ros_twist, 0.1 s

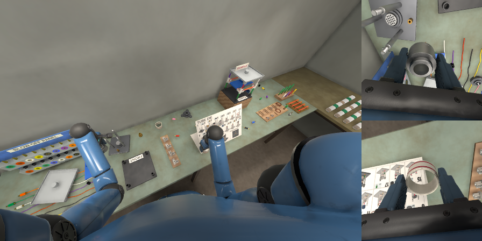R 382 -230 177, 9 -1 -100, -21 98 -3, 57. L 488 403 210, 8 10 -99, -99 9 -7, 49. Base. Camera 103 -13 902, 58 -11 -81, -19 -98 0

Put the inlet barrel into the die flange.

right_twist: {linear: {x: 0.000, y: 0.000, z: 0.000}, angular: {x: 0.00, y: 0.00, z: 0.00}}
right_gripper: {position: 0.045}
left_twist: {linear: {x: 0.189, y: -0.029, z: 0.022}, angular: {x: 0.00, y: 0.08, z: -0.73}}
left_gripper: {position: 0.037}
cmd_vel: {linear: {x: 0.000, y: 0.000}, angular: {z: 0.00}}
